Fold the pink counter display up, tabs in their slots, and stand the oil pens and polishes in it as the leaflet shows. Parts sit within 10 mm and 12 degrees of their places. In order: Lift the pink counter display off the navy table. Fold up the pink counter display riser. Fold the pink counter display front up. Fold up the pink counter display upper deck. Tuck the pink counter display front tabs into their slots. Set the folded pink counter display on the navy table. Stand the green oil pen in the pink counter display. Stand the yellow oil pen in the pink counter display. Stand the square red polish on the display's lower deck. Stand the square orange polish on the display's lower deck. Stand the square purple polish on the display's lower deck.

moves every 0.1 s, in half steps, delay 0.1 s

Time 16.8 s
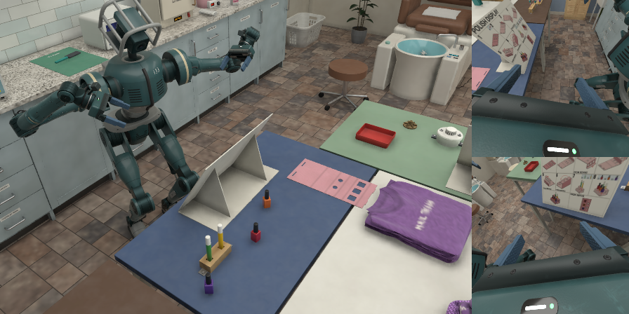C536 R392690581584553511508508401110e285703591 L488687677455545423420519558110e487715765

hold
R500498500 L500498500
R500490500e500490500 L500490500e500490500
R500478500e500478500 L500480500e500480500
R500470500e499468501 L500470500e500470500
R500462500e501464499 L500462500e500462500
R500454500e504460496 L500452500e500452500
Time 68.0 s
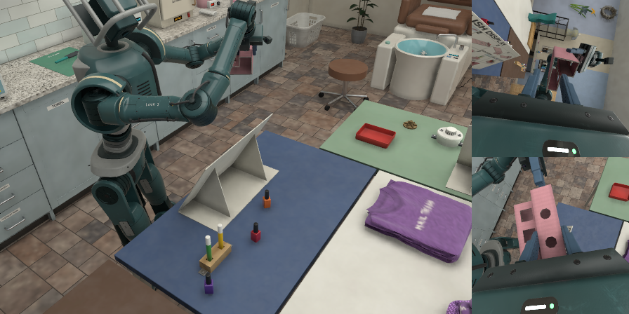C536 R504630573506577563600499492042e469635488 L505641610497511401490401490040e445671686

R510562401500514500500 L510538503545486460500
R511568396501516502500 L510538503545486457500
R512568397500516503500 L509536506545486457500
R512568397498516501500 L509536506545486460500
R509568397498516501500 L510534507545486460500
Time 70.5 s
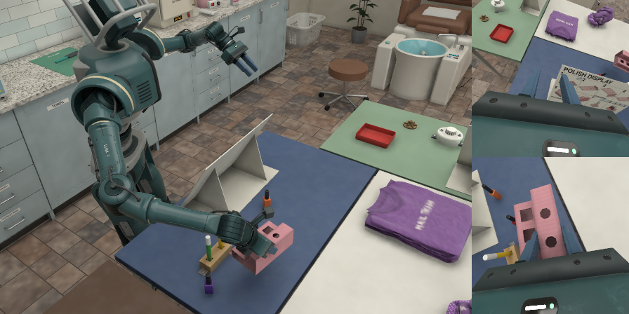C536 R516726444546578542567500426042e422670446 L511663614568562460449500414040e438660695

R501582502
R501564502500504500500
R501540502
R501518502
hold
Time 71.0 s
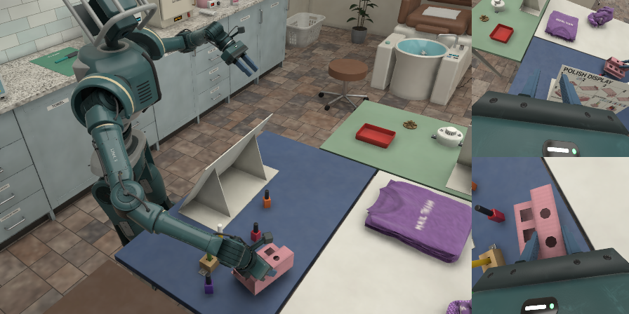C536 R516743444548579539564500423042e425677450 L511664614568562460449500414040e438660695

hold
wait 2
R500500500
R500504500
R500508500
R500510500
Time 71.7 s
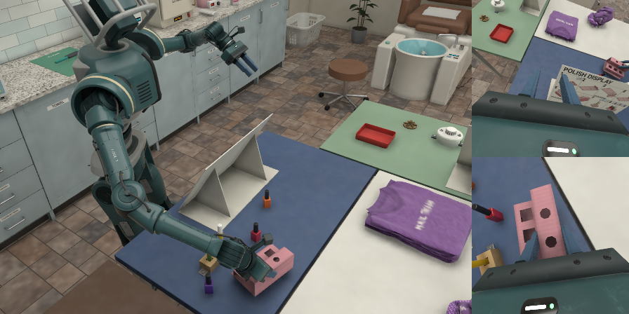C536 R516744444548579539564500423042e425677450 L511663614568562460449500414040e438660695

R500512500
R500510500
R500510500
R500510500
R500510500
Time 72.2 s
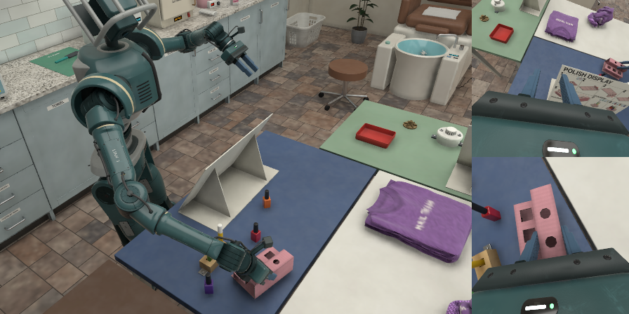C536 R516747444548579539564500423042e426678451 L511663614568562460449500414040e438660695

R500510500
R500510500
R500510500
R500508500
hold
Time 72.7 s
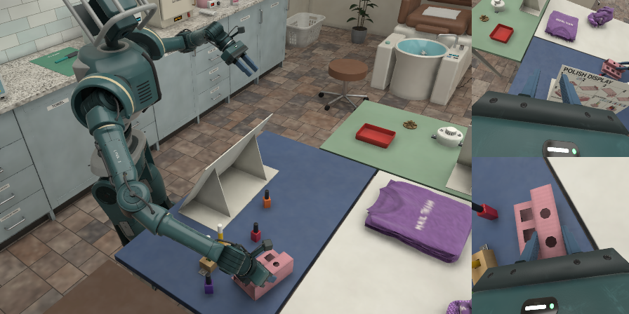C536 R516749444548579539564500423042e427679453 L511663614568562460449500414040e438660695

R500504500
R500500500
hold
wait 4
R500500500500500500520
hold
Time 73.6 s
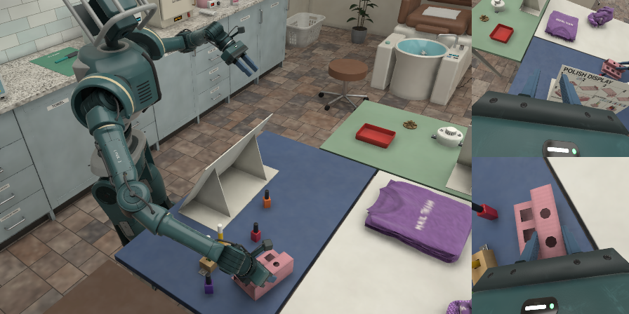C536 R516749444548579539564500423042e427679452 L511663614568562460449500414040e438660695

hold
hold
hold
hold
R496482498
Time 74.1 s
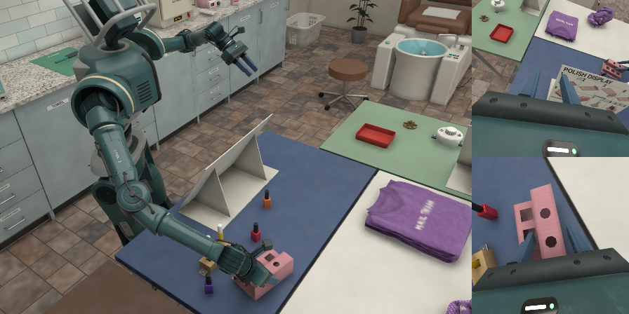C536 R516749444548579539564500423062e427679452 L511663614568562460449500414040e438660695

R491446494
R479428495500512503480
R462436505499528508500
R447450516499538513500
R442460522501546514500
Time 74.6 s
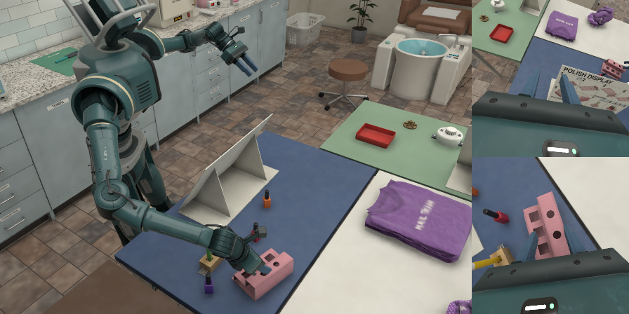C536 R509734445550582530550502413043e412668441 L511663614568562460449500414040e438660695

R438472528502550516500
R436478532502554516500
R435478530502556516500
R434478531502556516500
R432480532500556517500
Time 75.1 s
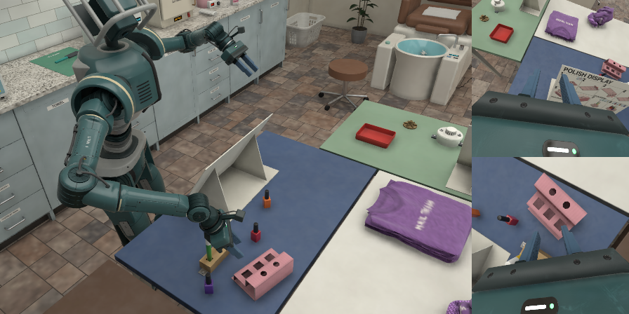C536 R492727453546588507504506400042e399650436 L511663614568562460449500414040e438660695

R424478535500564520500
R414472538501570522500
R417472536501568519500
R429478532500558517500
R455486520501538512500
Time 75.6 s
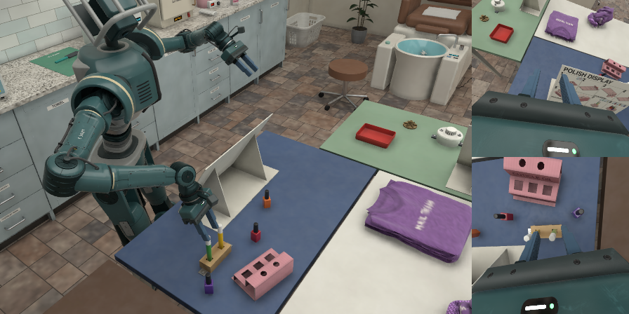C536 R471721463528595485449501414042e395643435 L511663614568562460449500414040e438660695

R483494510
R497500502
R500502503501500502500
hold
R500500500
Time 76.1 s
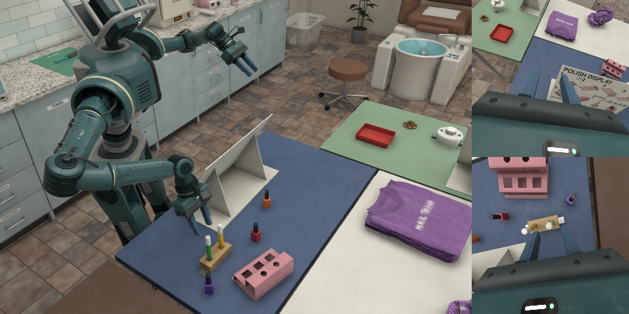C536 R469720464524596483443500418042e395644435 L511663614568562460449500414040e438660695

R502502499
R503518500
R505542504
R508556501
R510556497
R511550495
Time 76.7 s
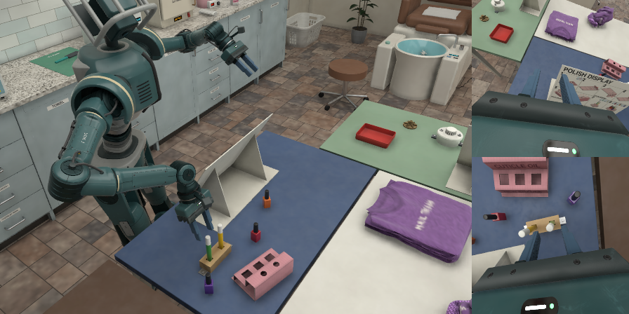C536 R470729464524596484443500418042e398651436 L511663614568562460449500414040e438660695

R511544495
R506528495
R503512498
hold
hold
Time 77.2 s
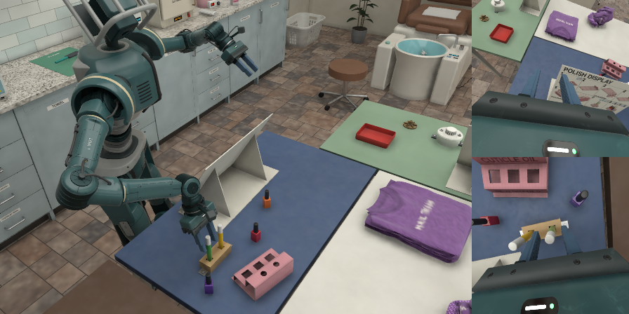C536 R472737463524596484443500418042e400655437 L511663614568562460449500414040e438660695

R500500500500500500460
R500500500500500500460
R500500500500500500463
hold
hold
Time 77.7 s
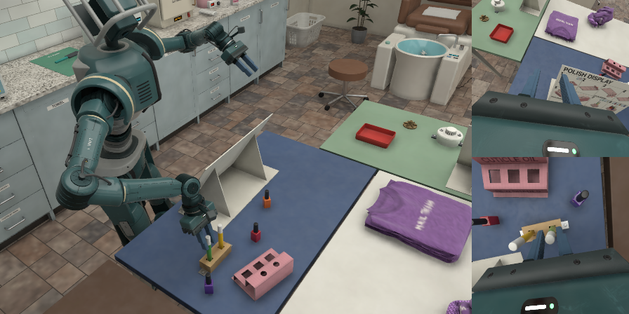C536 R472737463524596483443500418016e400655437 L511663614568562460449500414040e438660695

hold
R500498500
R500468500
R502432499
R521418495
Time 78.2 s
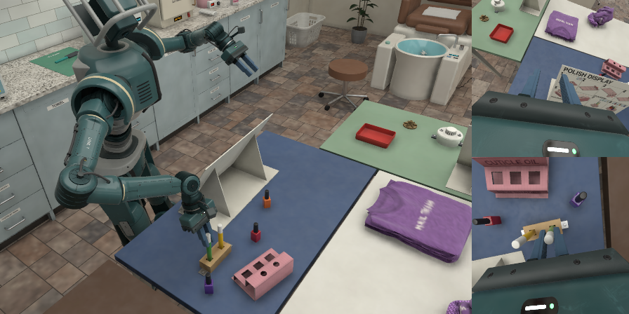C536 R472730463524596483443500418015e399651436 L511663614568562460449500414040e438660695

R546428489
R581450478
R604472473
R615484471
R618484468e592552534
